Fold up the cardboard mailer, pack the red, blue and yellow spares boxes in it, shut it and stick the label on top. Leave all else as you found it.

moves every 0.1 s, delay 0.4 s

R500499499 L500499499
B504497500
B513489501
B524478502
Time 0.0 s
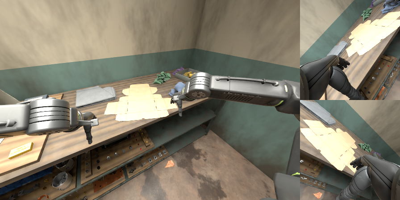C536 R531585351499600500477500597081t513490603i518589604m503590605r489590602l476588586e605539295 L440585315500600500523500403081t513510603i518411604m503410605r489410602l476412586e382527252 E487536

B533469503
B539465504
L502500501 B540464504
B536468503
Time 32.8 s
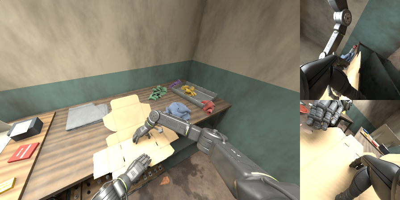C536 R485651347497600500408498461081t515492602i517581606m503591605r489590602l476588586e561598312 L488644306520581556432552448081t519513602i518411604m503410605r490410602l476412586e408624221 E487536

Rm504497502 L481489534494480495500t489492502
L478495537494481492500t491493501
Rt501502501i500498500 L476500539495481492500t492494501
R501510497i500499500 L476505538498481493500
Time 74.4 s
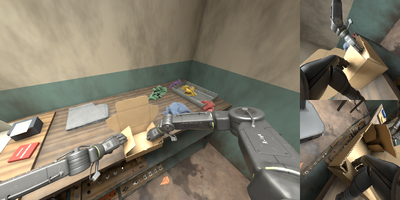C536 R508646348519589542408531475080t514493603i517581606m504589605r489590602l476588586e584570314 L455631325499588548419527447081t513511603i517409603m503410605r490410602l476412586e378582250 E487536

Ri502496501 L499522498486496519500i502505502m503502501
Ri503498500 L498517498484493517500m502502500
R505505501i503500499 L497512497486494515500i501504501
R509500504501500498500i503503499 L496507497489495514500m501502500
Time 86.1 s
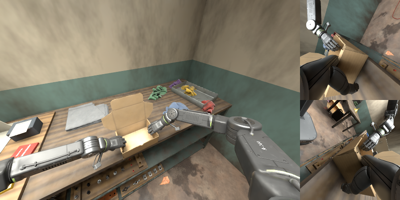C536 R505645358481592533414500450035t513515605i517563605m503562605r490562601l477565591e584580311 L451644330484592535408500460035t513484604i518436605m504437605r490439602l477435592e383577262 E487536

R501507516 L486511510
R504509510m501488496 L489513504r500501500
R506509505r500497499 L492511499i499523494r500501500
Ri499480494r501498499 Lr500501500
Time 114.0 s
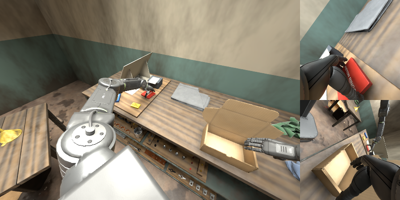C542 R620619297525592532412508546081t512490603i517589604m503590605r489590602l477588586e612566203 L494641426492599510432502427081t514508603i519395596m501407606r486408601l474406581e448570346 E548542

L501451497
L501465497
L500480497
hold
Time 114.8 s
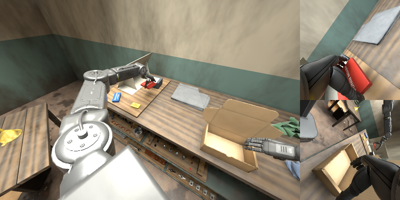C542 R620619297525592532412508546081t512490603i517589604m503590605r489590602l477588586e612566204 L495615426493599510432502427081t514508603i519395596m501407606r486408601l474406581e439560345 E548542

L517499455500510500500
L524499439500514500500
L528499434500515500500
L531500435499516500500
L533500436499516500500
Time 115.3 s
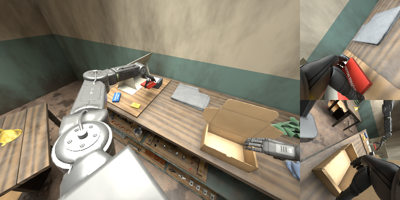C542 R620619297525592532412508546081t512490603i517589604m503590605r489590602l477588586e612566203 L496615424493599510431502428081t514508603i519395596m501407606r486408601l474406581e438560344 E548542

Re500501502 L535500437499517500500e498497499
L536500437499517500500e503497502
L538500438499517500500
L539500439499517500500
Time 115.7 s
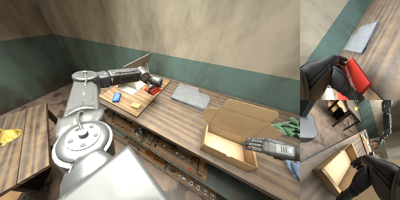C542 R621619297525592532412508546081t512490603i517589604m503590605r489590602l477588586e612566204 L505616404494599512420502440081t514508603i519395596m501407606r486408601l474406581e430559341 E548542

L541500441499517500500
L542500442500518499500
L544500443500518499500
L544500444500518500500
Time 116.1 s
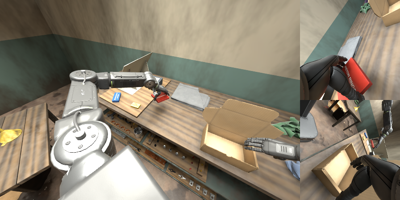C542 R620618297525592532412508546081t512490603i517589604m503590605r489590602l477588586e612566204 L517616384496599512410502457081t514508603i519395596m501407606r486408601l474406581e430558340 E548542

L545500445499518500500e541501513
L546500445499518500500
L546500446500518499500
L546500447500518499500
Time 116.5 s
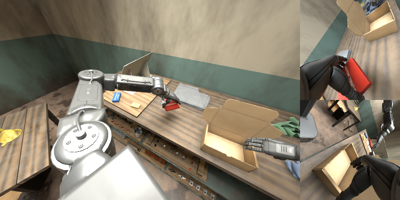C542 R620618297525592532412508546081t512490603i517589604m503590605r489590602l477588586e612566204 L533616362499599513402502478081t514508603i519395596m501407606r486408601l474406581e439560345 E548542

L547500447500518499500
L548500449500518500500
L550500452500518500500e559502499
L553500456500518500500
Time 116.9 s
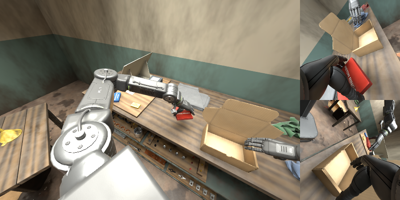C542 R620618297525592532412508546081t512490603i517589604m503590605r489590602l477588586e612566204 L547617346501599512400501497081t514508603i519395596m501407606r486408601l474406581e450560348 E548542

L558500463500518499500
L562499469500518499500
L564500474500518499500
L561499478500517499500
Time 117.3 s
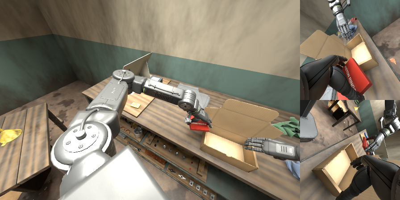C542 R620618297525592532412508546081t512490603i517589604m503590605r489590602l477588586e612566204 L564617329503599511402501518081t514508603i519395596m501407606r486408601l474406581e469562349 E548542

L543499485500512498500
L522498492500506498500
hold
Rm500507498
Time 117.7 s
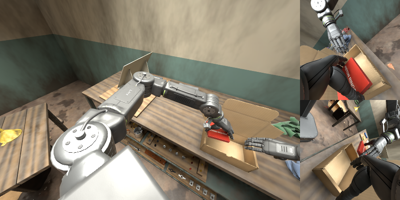C542 R620618297525592532412508546081t512490603i517589604m503590605r489590602l477588586e612566204 L587618317505599510409501541081t514508603i519395596m501407606r486408601l474406581e496564343 E548542

Rm499510498
Rm499511497
Rm499513497 L500499500
Rm499514497 L500512501e504506497
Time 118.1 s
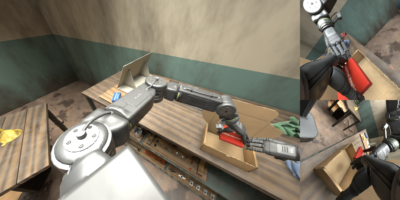C542 R620618297525592532412507547081t512490603i517589604m504583607r489590602l477588586e611566204 L596618314507599509413501549081t514508603i519400599m501407606r486408601l474406581e501565340 E548542

Rm499514497 L500532501500500500500e506516494
Rm499513497 L500548502e505524492
L499555501e506529490
Rm501500500 L499551501e504527490
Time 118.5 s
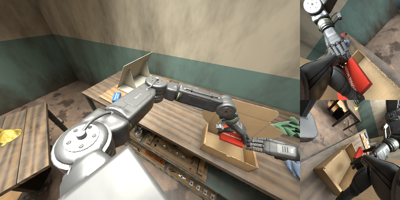C542 R621618297525592532412508547081t512490603i517589604m504583606r489590602l477588586e612566203 L596618314507599509413502549081t514508603i519401600m501407606r486408601l474406581e501565340 E548542

Rm501493502 L498545501
Rm501492502 L498537500
L498530500
L498520500
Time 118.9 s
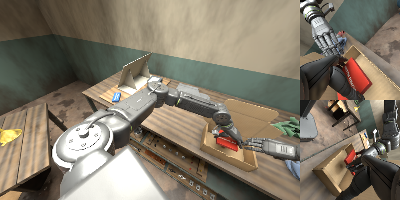C542 R620618297524592532412507546081t512490603i517589604m503598603r489590602l477588586e612566204 L596634315507599509413502549081t514508603i519395596m501407606r486408601l474406581e503574337 E548542

hold
hold
hold
hold
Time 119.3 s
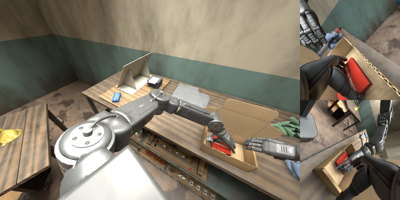C542 R620618297525592532412508546081t512489603i517589604m504591605r489590602l477588586e612566204 L596646315507599509413502549081t514508603i519395596m501407606r486408601l474406581e504579335 E548542

Lt495495502m500493499r499496499
Lt493512495m500489497r498487494
Lt493515493m500487495r498487494
L499500500t495517491r498488493
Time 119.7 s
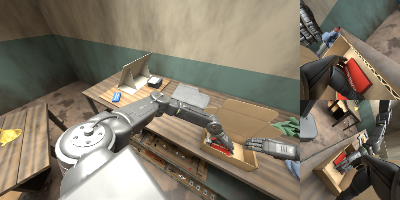C542 R620618297525592532412507546081t512490603i517589604m504590605r489590602l477588586e612566204 L596648315507599509413502549081t514508603i519395596m501407606r486408601l474406581e504581334 E548542

Lt498508496m501500500r501498499
L499500499t500500501m501504502r503503502
Lt501495503m501505502r503505504
Lt501497502r502504502
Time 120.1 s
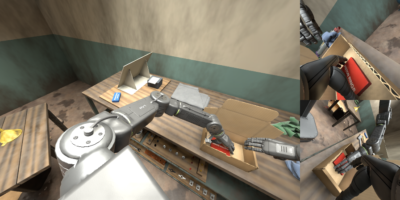C542 R620618297525592532412507546081t512490603i517589604m504590605r489590602l477588586e612566204 L596649315507599509413502549081t507519599i519395596m501395602r485396596l474406581e504581334 E548542

Lm501501500
Lr501501500
hold
hold
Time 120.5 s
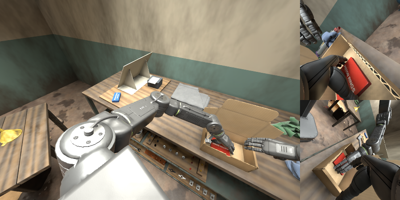C542 R620618297525592532412507546081t512490603i517589604m504590605r489590602l477588586e612566204 L596649315507599509413502549081t507518600i519395596m502398603r487397597l474406581e504581334 E548542

hold
L498499500
L497499501
hold
hold
L498499499
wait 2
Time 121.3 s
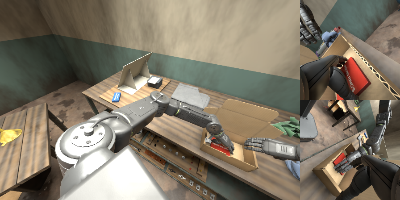C542 R620618297525592532412507546081t512490603i517589604m504590605r489590602l477588586e612566204 L596649315507599509413502549081t507518600i519395596m503399603r488398597l474406581e504581334 E548542

hold
L499485499
L499470500
L499453500e496473511
L499443500500501500500
L499436499
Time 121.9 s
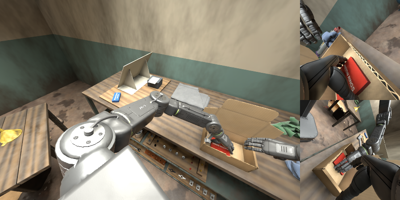C542 R620618297525592532412507546081t512490603i517589604m504590605r489590602l477588586e612566204 L596649315507599509413502549081t507518600i519395596m503399603r488398597l474406581e504581334 E548542

L499438499
L498456499
L499476499
hold
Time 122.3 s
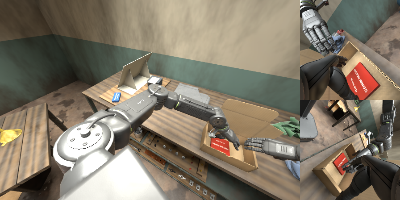C542 R620618297524592532412507546081t512490603i517589604m504590605r489590602l477588586e612566204 L596633315508599510413502549081t507518600i519395596m503399603r488398597l474406581e502573337 E548542

Rm500503500r500503500
hold
Rm500504499r500503499
Rm500505499 L499499498
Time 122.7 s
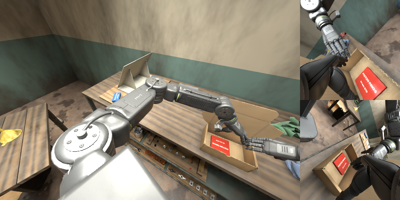C542 R620618297524591532412507546081t512490603i517589604m504587606r489588602l477588586e612566204 L596620316507599510413501549081t507518600i519398598m503401604r488398597l474406581e501566340 E548542

R492497495 L491495502
R480492485m499506499 L473486511
R469486474 L456477520e459486520
R463482467m500501500 L445471526e447484522
R461482462m500498500 L442469530e441483520
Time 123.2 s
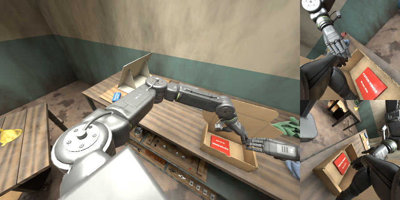C542 R620618297524592532412507546081t512490603i517589604m504587606r490590602l477588586e612566204 L596619315507599510413501549081t507518600i519399598m503400604r488398597l474406581e501565340 E548542

R461482462r506491504e498491461 L441470532
R461482464r502496501e497488466 L442471529
R462481465r501498501 L443470528i500499499
R467485470 L442471527
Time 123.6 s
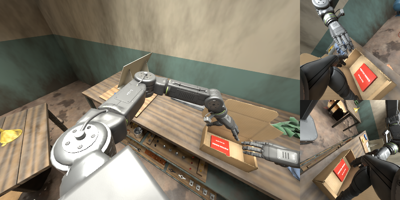C542 R609613287525591532412508547081t512489603i517589604m503592605r488594601l477588586e613563191 L580611323508599510413502550081t507518600i521394595m503399603r488398597l474406581e485560347 E548542

R478490481 L442471527
R489495491 L450475523i500497498
L468484515
hold
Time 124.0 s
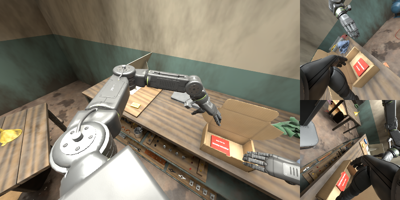C542 R597607275525591532412508547081t512490603i517589604m503590605r490590602l477588586e612558179 L560600332508599510413502549081t507518600i520396597m503399603r488398597l474406581e464556350 E548542

L496498502i500499499
hold
hold
hold
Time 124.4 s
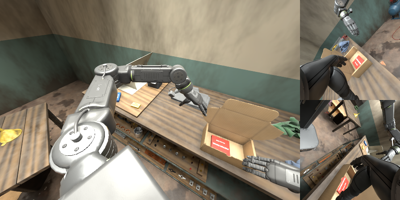C542 R595605273525591532412508546081t512490603i517589604m503590605r490590602l477588586e612558178 L548594338508599510413502549081t507518600i520394595m503399603r488398597l474406581e452554349 E548542

B501502504
B504506512
B508510523
B511515534
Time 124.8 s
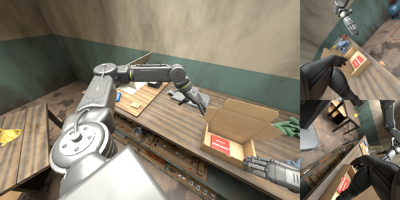C542 R594606273524592532412507546081t512490603i517589604m503590605r490590602l477588586e611558178 L548594339507599509413502550081t507518600i519396596m503399603r488398597l474406581e451554348 E548542

B514520543
B517524552
B520528560
B521531566
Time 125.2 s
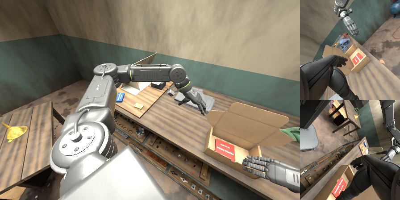C542 R595606274524591532412507546081t512490603i517589604m503590605r490590602l477588586e611558176 L548594339507599510413501549081t507518600i519396597m503399603r488398597l474406581e453554349 E548542

B522533571
B524535576
B525537579
B525538580
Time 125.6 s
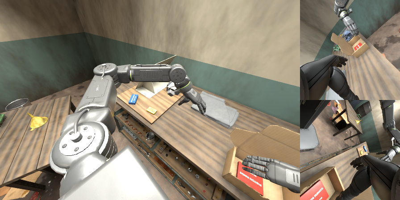C542 R594606274524592532412507546081t512490603i517589604m503590605r490590602l477588586e610558173 L548594339507599510413502549081t507518600i519396596m503399603r488398597l474406581e454554348 E548542

B524537579
R498499499 B524536578
B523535575
B522533571
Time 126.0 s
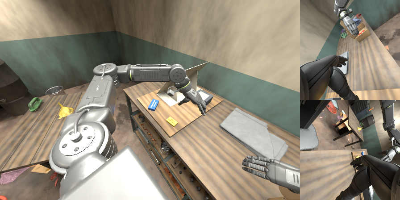C542 R594606273524592532412507546081t512490603i517589604m503590605r490590602l477588586e610558171 L548594339507599509413502549081t507518600i519395596m503399603r488398597l474406581e455554347 E548542

B521530565
B519527557
B516523549
B513518541
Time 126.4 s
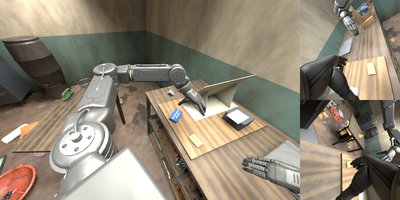C542 R594606273524592532412507546081t512490603i517589604m503590605r490590602l477588586e610558172 L547594338507599509413502549081t507518600i519395596m503399603r488398597l474406581e454554347 E548542

B510514531
B507509520
B503504510
hold
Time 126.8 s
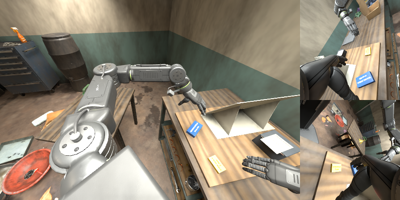C542 R594606273524592532412508546081t512490603i517589604m503590605r490590602l477588586e611558173 L548594338507599509413502549081t507518600i519395596m503399603r488398597l474406581e453554347 E548542

hold
hold
hold
hold
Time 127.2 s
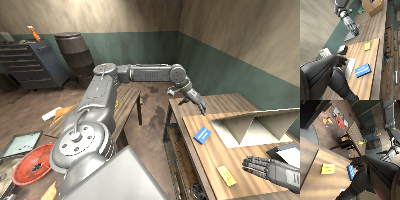C542 R595606273525592532412508546081t512490603i517589604m503590605r490590602l477588586e611558176 L548594338507599509413502550081t507518600i519395596m503399603r488398597l474406581e451554348 E548542

hold
hold
hold
E492502
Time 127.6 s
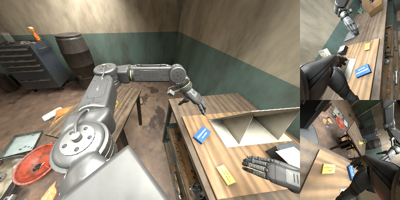C542 R595606273524592532412507546081t512490603i517589604m503590605r490590602l477588586e611558178 L548594339507599509413502549081t507518600i519395596m503399603r488398597l474406581e451554348 E548542

E469510
E436520
Li500499499 E405530
E386535
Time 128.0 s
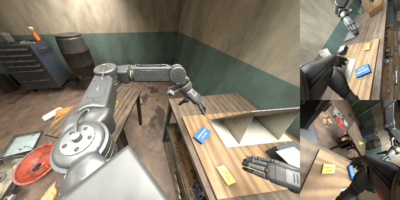C542 R595606274524592532412507546081t512490603i517589604m503590605r490590602l477588586e611558178 L548594339507599509413502549081t507518600i520394596m503399603r488398597l474406581e451554348 E548542

E384536
E400530
E432521
hold
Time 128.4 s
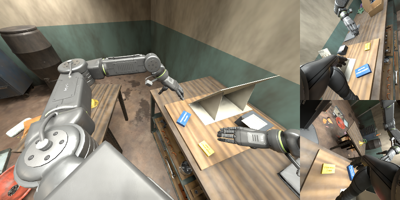C547 R579604300515592537402507520081t512490603i517589604m503590605r490590602l477588586e622556212 L516592349504599511403502523081t507518600i519395596m503399603r488398597l474406581e421553332 E532547

hold
hold
hold
hold
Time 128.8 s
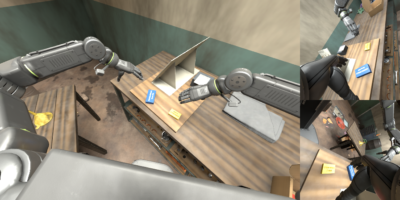C554 R546602328499592540402507480081t512490603i517589604m503590605r490590602l477588586e620554264 L468590348500599512401502483081t507518600i519396597m503399603r488398597l474406581e387551295 E509554

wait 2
R480503510499504501500t500503501i500497501m500495500r500496500l500498501
R460506522498508502500
R444508531497511502500
R438509533497512502500e457502554
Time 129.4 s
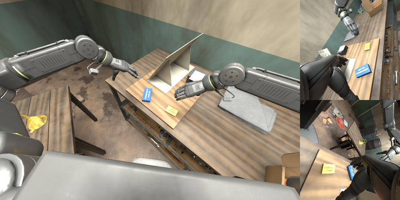C555 R543602329497592540403507477081t512490603i517589604m503590605r490590602l477588586e619554268 L465590348499599512402502480081t507518600i519396597m503399603r488398597l474406581e386550292 E507555

R437508533497513502500e452501552
R438508532497513503500l500499501e450501547
R439508532497513503500
R439508533497513503500l500499500
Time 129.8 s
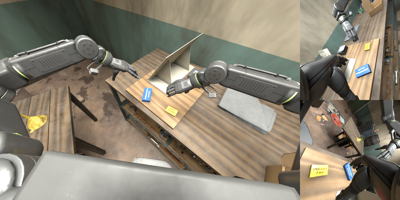C555 R528605338500593537401505487081t512492604i517586605m503586605r490586602l477586587e609556282 L465590348499599512402502480081t507518600i519396597m503399603r488398597l474406581e386550292 E507555

R438508533498513503500
R441508531498512503500l500501500
R458505521499509502500
hold
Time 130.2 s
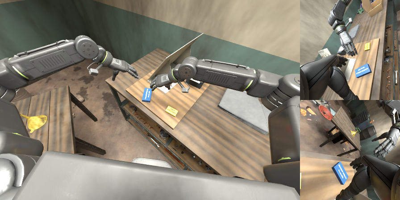C555 R510607348503595532400503500081t512492604i517586605m503586605r490586602l477585587e596556294 L465590347499599512402502480081t507518600i519396597m503399603r488398597l474406581e386550291 E507555

R494500502
hold
hold
hold
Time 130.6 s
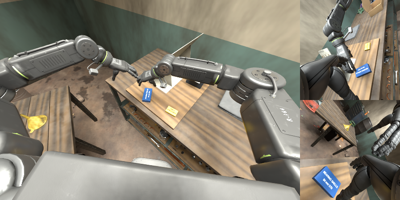C555 R492610357504596528401501513081t512493604i517586605m503586605r490586602l477585588e577558304 L465590347499599512402502480081t507518600i519396596m503399603r488398597l474406581e386550291 E507555

R500517503e495507501
R500535506e492518500
R501549508500501500500e488526500
R501552507e486530499
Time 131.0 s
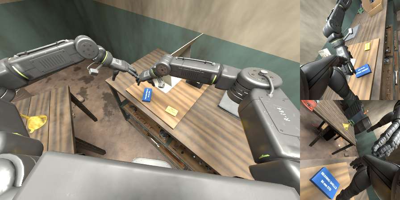C555 R491610357504596529401500513081t512493604i517586605m503586605r490586602l477585587e575558305 L465590347499599512402502480081t507518600i519395596m503399603r488398597l474406581e386550291 E507555

R501548506501501500500e487527498
R502541504
R502534503
R502528503
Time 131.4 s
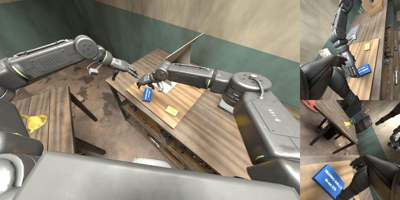C555 R491622360504596529401500514081t512493604i517586605m503586605r490586602l477585587e573563305 L465590347499599512402502480081t507518600i519395596m503399603r488398597l474406581e386550291 E507555

R501519501
hold
hold
R501499499
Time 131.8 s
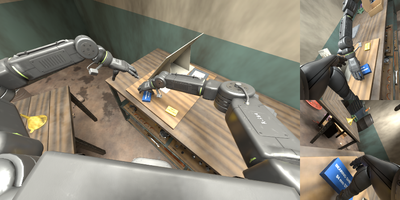C555 R491637362505596529401500515081t512493604i517586605m503586605r490586602l477585587e568573304 L465590347499599512402502480081t507518600i519395596m503399603r488398597l474406581e386550291 E507555

hold
hold
hold
hold
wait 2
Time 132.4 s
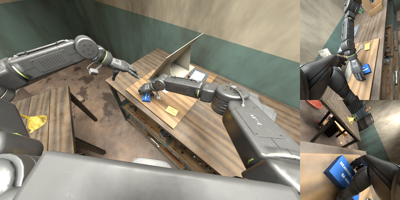C555 R491640362505595529401500515081t512493604i517586605m503586605r490586602l477585587e567574303 L465590347499599512402502480081t507518600i519395596m503399603r488398597l474406581e386550291 E507555

Rt500507500i500493500m500494500r500496500l500499501
R501499499
Ri500494500m500494500r500496500l500498501
Rt500505500i500494500m500494500r500496500l500496502
Rt500506500i500494500m500494500r500496500l500496502
Rt500507500i500494500m500495500r500496500l500495502
Rt500501500i501494500m500495500r500496500l500496502
Ri501494500m500495500r500496500l500496501
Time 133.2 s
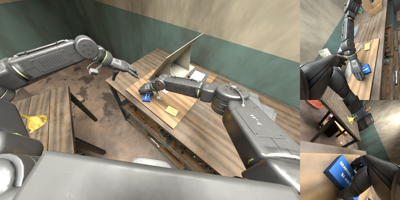C555 R491640362505595529401500515067t513500604i517578605m503579605r490582602l477583589e567574303 L465590347499599512402502480081t507518600i519395596m503399603r488398597l474406581e386550291 E507555

Ri500494500m500495500r500496500l500494501
Ri500499500m500495500r500496500l500495500
Rm500495500r500495500l500498499
Rt500505500i500498500m501500500r500494500l499499499
